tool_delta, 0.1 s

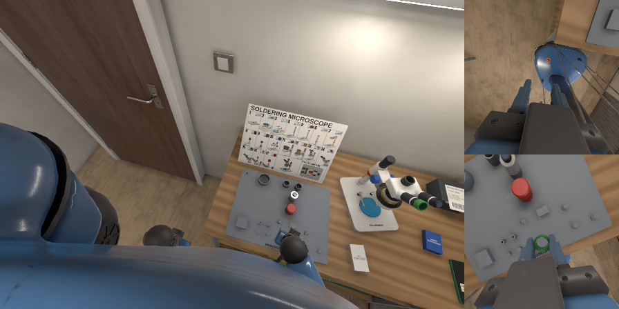R 214 863 146, 17 93 32, 86 2 -52, 31. L -181 794 101, 1 100 5, 95 0 -30, 42. Base. Camera 941, 0 86 52, 100 0 0

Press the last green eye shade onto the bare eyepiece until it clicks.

R540525475502506502491 L500500500500500500500 B500500500
